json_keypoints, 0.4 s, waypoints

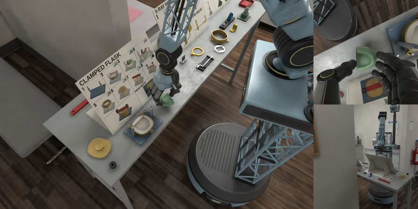R 496 133 57, 2 2 -100, 70 71 3, 52, tips 0 -37 175, 30 37 178, 0 38 179, -30 29 177. Base. Camera 303 749 924, 20 -53 -83, -93 -36 0
{"arm": {"points": [494.2, 130.6, 177.2, 471.0, 107.8, 56.3, 521.3, 159.0, 58.3], "thumb": [0.0, -37.4, 175.3], "index": [30.3, 37.0, 178.3], "middle": [0.0, 37.7, 178.6], "ring": [-30.3, 29.3, 176.8]}, "base": [0.0, 0.0, 0.000]}

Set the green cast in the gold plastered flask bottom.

{"arm": {"points": [503.3, 138.0, 249.5, 492.4, 114.7, 128.8, 514.8, 167.2, 130.2], "thumb": [0.0, -25.4, 172.5], "index": [30.3, 28.1, 176.8], "middle": [0.0, 28.7, 176.3], "ring": [-30.3, 28.9, 176.7]}}
